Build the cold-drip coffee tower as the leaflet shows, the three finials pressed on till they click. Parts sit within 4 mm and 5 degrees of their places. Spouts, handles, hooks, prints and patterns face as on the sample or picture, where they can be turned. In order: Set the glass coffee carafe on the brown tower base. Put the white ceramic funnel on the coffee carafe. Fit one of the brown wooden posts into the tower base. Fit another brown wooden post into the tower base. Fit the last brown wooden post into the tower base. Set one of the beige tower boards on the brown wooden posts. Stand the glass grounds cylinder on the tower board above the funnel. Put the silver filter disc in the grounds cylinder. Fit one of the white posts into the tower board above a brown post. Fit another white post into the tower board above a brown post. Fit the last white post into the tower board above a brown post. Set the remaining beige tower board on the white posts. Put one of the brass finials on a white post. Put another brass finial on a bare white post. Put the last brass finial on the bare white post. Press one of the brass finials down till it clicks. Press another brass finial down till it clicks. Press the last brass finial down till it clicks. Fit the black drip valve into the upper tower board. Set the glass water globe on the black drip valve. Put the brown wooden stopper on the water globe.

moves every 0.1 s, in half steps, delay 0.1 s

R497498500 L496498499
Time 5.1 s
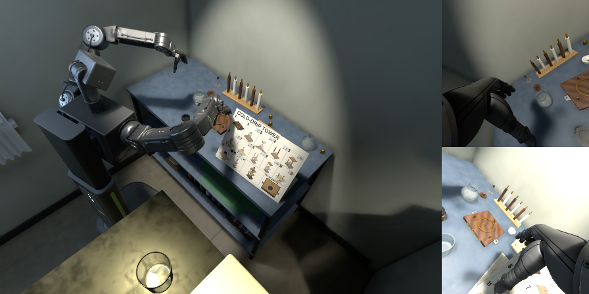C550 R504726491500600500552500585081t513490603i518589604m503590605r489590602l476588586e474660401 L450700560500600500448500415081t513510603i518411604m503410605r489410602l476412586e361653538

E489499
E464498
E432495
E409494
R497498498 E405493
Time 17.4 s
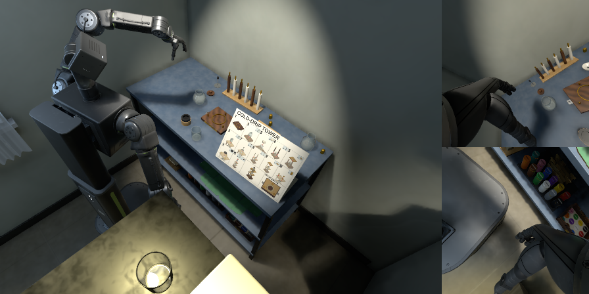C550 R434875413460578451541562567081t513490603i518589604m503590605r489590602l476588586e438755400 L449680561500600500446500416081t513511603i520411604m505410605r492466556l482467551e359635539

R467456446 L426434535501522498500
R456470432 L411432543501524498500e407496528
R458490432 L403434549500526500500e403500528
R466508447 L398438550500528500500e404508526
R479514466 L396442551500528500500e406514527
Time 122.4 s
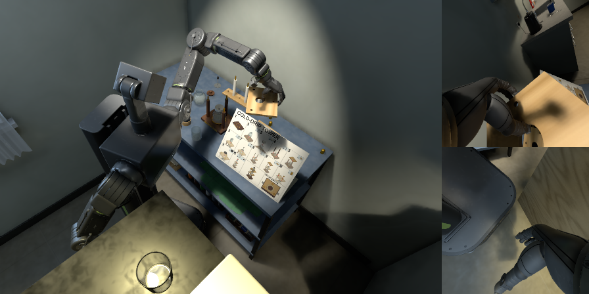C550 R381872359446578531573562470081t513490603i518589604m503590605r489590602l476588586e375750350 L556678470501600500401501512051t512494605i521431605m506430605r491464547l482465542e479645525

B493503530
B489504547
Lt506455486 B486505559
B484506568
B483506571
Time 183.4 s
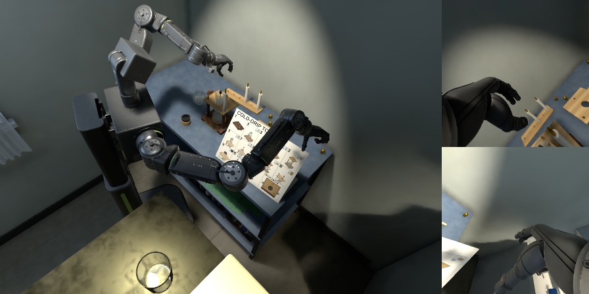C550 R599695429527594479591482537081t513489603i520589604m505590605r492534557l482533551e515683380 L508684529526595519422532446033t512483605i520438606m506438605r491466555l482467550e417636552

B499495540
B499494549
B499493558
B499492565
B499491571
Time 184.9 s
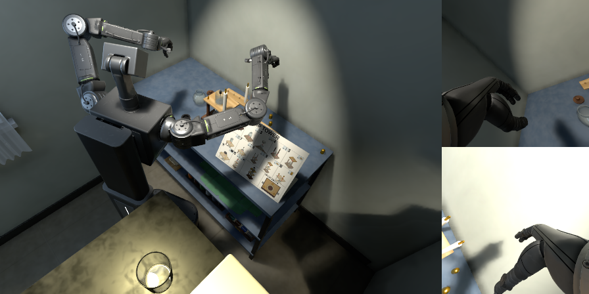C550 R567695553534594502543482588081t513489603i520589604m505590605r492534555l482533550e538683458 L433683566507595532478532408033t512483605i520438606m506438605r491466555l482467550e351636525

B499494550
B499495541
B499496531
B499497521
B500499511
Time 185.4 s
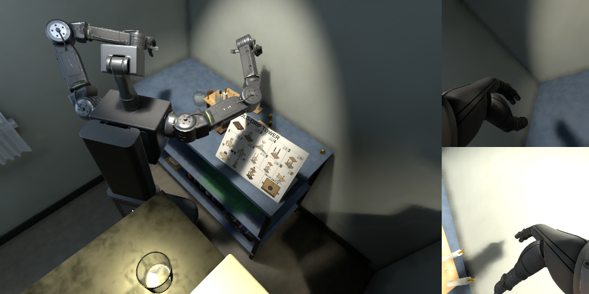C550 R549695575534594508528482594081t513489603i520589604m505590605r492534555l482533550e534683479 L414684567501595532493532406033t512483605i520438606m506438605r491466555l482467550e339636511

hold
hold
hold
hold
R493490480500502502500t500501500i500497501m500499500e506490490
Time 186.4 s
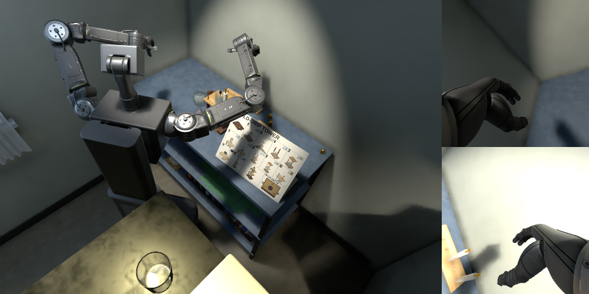C550 R545691567530595508534482592061t513502605i520575605m505578605r492534555l482533550e537679473 L413684567501595532494532406033t512483605i520438606m506438605r491466555l482467550e338636510

R510572572503516516500t500513500i500489500m500488500e470500555
R515590584503516516500t500506500i500496500m500490500e464518567
R514602576505518516500t500504500i500496500m500495500e464534567
R512610562507518516500t500499500i500499500m500499500e468548559
R510618548506518514500t500507499i500495499m500497499
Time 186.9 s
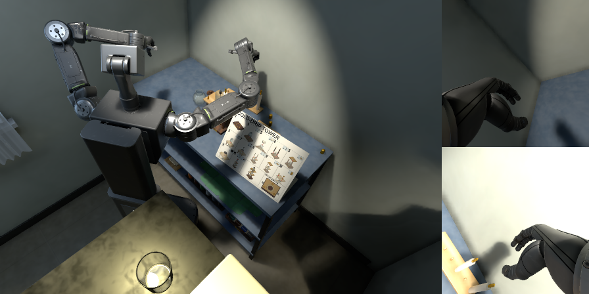C550 R547709581518598506548486586036t513514605i520563606m505563605r492534555l482533550e531681483 L413684567501595532494532406033t512483605i520438606m506438605r491466555l482467550e338636510

R509622538506518514500t500501500i500499500m500498500
R507624528504516514500t500506499i500496499m500497499
R505618520504516514500t500499500i500501500m500500501
R500594510504512512500
R500566504502510508500
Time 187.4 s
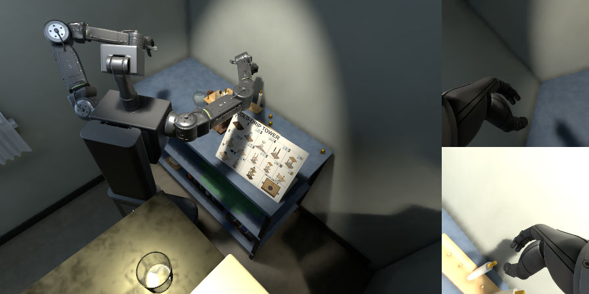C550 R549732588509599507558489580030t513518604i520560605m505561605r492534555l482533550e528690489 L413684567501595532494532406033t512483605i520438606m506438605r491466555l482467550e338636510

R498538500
R498520498
R498510498
R498504498502500500500m500500499
hold
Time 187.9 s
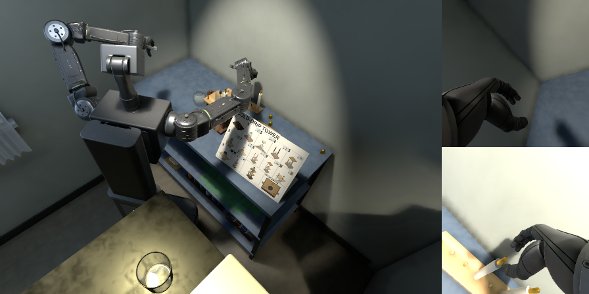C550 R549739588507599508561490578032t513517604i520562605m505562606r492534555l482533550e526695490 L413684567501595532494532406033t512483605i520438606m506438605r491466555l482467550e338636510

hold
hold
R498512498
R496528498
R496546498
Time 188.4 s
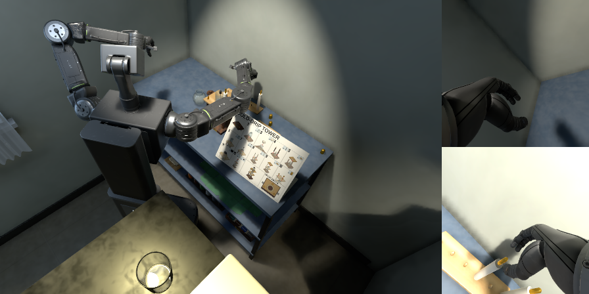C550 R549741588507599509561489578032t513517604i520562605m505562605r492534555l482533550e526696490 L413684567501595532494532406033t512483605i520438606m506438605r491466555l482467550e338636510

R498558498
R498562498
R498562498e484524513
R498554498
R498542498
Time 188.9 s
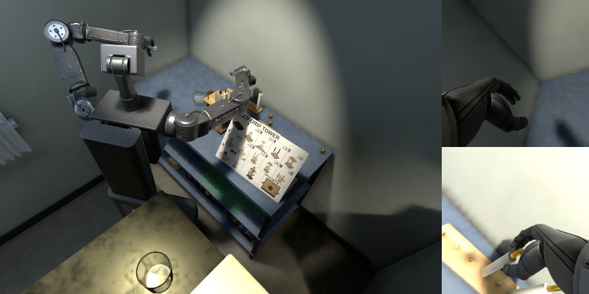C550 R548754588507599508561489578032t513517604i520562605m505562605r492534555l482533550e524701491 L413684567501595532494532406033t512483605i520438606m506438605r491466555l482467550e338636510

R498526496
R498514498
hold
R498502498
hold
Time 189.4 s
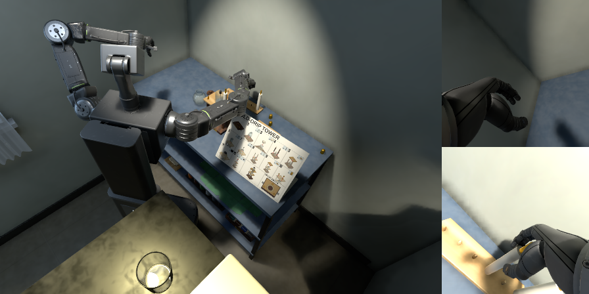C550 R548758588507599508561489578032t513517604i520562605m505562605r492534555l482533550e523703492 L413684567501595532494532406033t512483605i520438606m506438605r491466555l482467550e338636510

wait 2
Rt500504500i500496500m500496500
hold
Rt500504500i500496500m500496500
Rt500503500i500496500m500496500
Rt500503500i500496500m500496500
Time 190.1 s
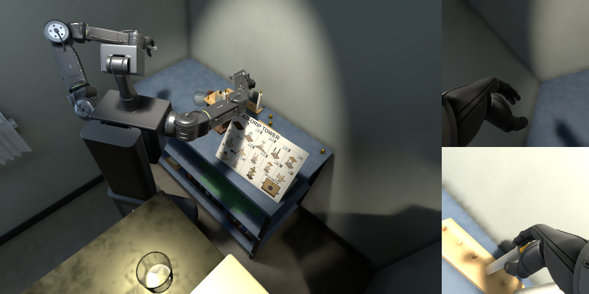C550 R548758588507599508561489578025t513521604i520558605m505558605r492534555l482533550e523703492 L413684567501595532494532406033t512483605i520438606m506438605r491466555l482467550e338636510

Rt500503500i500496500m500496500
Rt500503500i500496500m500496500
Rt500503500i500496500m500496500
Rt500504500i500496500m500496500
Rt500499500i500496500m500501500
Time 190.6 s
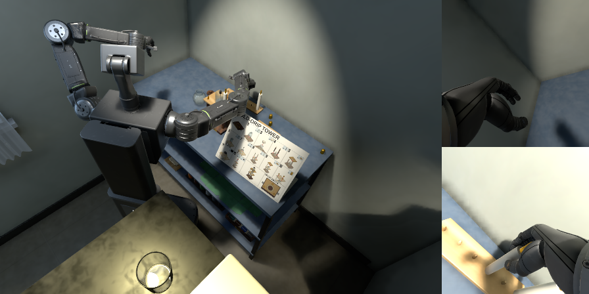C550 R548758588507599508561489578016t513523604i520552605m505552605r492534555l482533550e523703492 L413684567501595532494532406033t512483605i520438606m506438605r491466555l482467550e338636510

Rt500502500i500499500m500499500
Rt500507498i500498499m500497498r500500499l500500499
Rt501512497i499497499m500494498r500500497l500500498
Rt501509498m500496499l501500498
R498488496i499496499m500496499l501500498
R498472496m500495498r500500498l501500498
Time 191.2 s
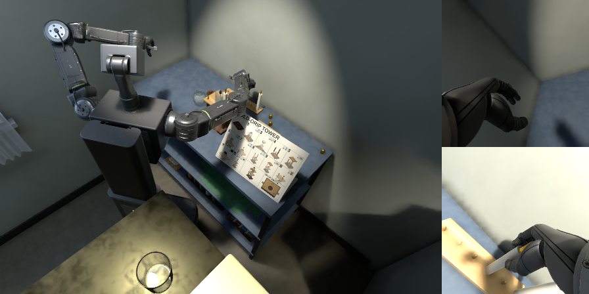C550 R548758588507599508561489578014t513525604i520551605m505552605r492534553l482533548e523703492 L413684567501595532494532406033t512483605i520438606m506438605r491466555l482467550e338636510

R496454494t500508498r500500498
R494438492t500509498r500500498l500500498
R485422482500498500500
R471410469r500500498l500500498
R459400455500496500500r500500498e543452453
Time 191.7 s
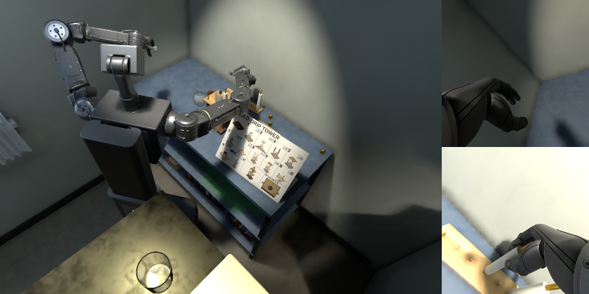C550 R548749588507599509561489578014t513525605i520551605m506552605r492533551l482533546e526699490 L413684567501595532494532406033t512483605i520438606m506438605r491466555l482467550e338636510

R450396444500494500500t501511497i499495498m499495498l500501498
R444396436t501512497m499494498r500501498
R440400432498494502500t501512496
R436402432498494502500l500501499
R436404430498494500500r499501499e523454455
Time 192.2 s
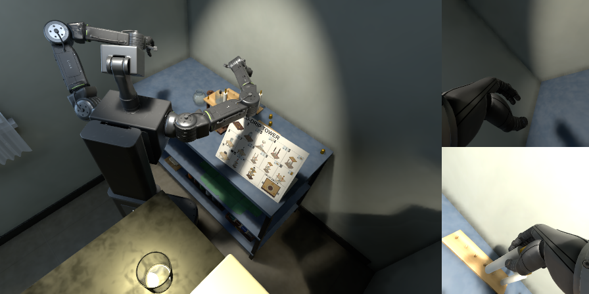C550 R537727576507599509558489581013t513525604i520551605m505552605r492534548l482534543e536688477 L413684567501595532494532406033t512483605i520438606m506438605r491466555l482467550e338636510

R434406428498494500500e519444457
R432410424498494500500e515430456
R427420422498494500500e511430456
R427436420t501511497i499494498r500501500e507434458
R438462432498496502500e503448466
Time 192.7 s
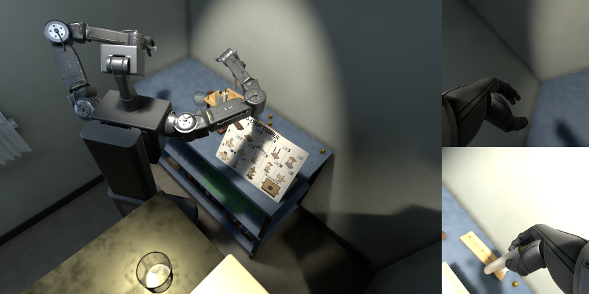C550 R525710563507599510555488583013t513525604i520551605m505552605r491535547l482535543e539678469 L413684567501595532494532406033t512483605i520438606m506438605r491466555l482467550e338636510

R456492451e501464476
R475512473e500476486
R488516486498498500500e498486496
R492512492e498488498
Re498492500
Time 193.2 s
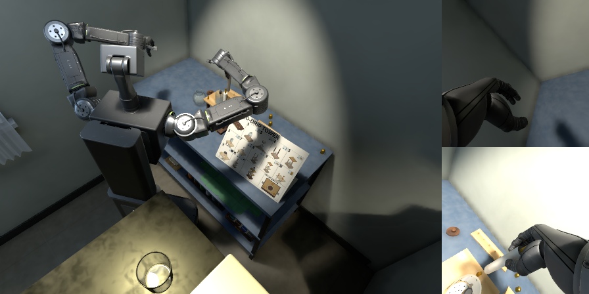C550 R516708553506599509553489584013t513525604i520550605m505551605r491536547l482535543e540670463 L413684567501595532494532406033t512483605i520438606m506438605r491466555l482467550e338636510

hold
Re496488500
hold
Re494480500
hold
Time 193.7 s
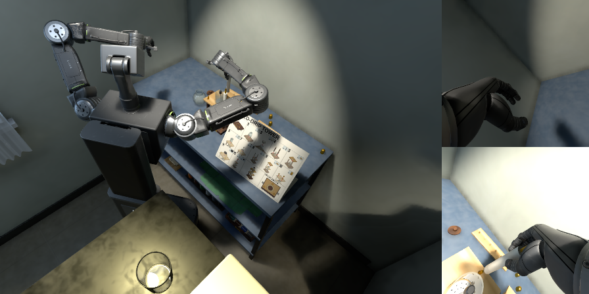C550 R516708553506599509553489584013t513525604i520550605m505551605r491536547l482535543e539668463 L413684567501595532494532406033t512483605i520438606m506438605r491466555l482467550e338636510

hold
hold
hold
R494504502500500498500
R490510506498500494500
R490526504
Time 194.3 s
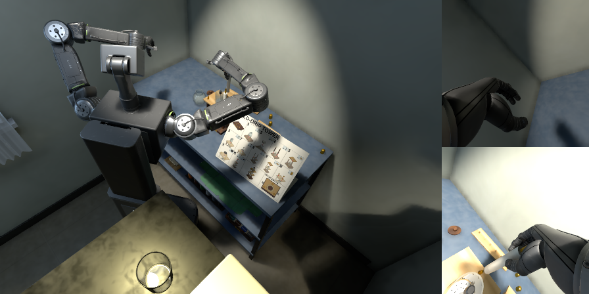C550 R516708553506599509553489584013t513525604i520550605m505551605r491536547l482535543e539667463 L413684567501595532494532406033t512483605i520438606m506438605r491466555l482467550e338636510

R494538502
R498542498
R498536498
R498524496
hold
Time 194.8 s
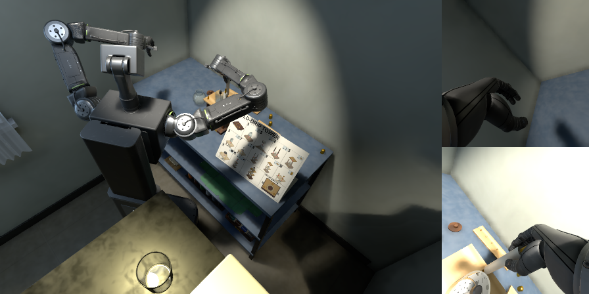C550 R515715554509599508553489584013t513525604i520550605m505551605r491536547l482535543e538669465 L413684567501595532494532406033t512483605i520438606m506438605r491466555l482467550e338636510

R498502498
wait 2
Rt500508498i499496499m500495498
R500500498t500503499i500499499m500498499
Rt500499500i500501500m500501500
Rt500499500i500501500m500502500
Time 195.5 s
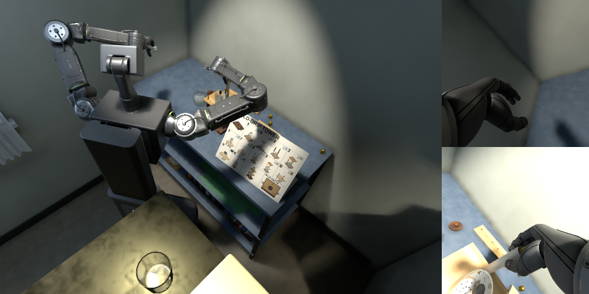C550 R515717554509599508553489584015t513524604i520551605m505552605r491536547l482535543e539670465 L413684567501595532494532406033t512483605i520438606m506438605r491466555l482467550e338636510

Rt500498500i500502500m500502500
Rt500498500i500503500m500503500
Rt500494500i500507500m500507500r500500501l500500501
Rt500494500i500508500m500508500r500498503l501498502
Rt500496500i500507500r500499505l500499504
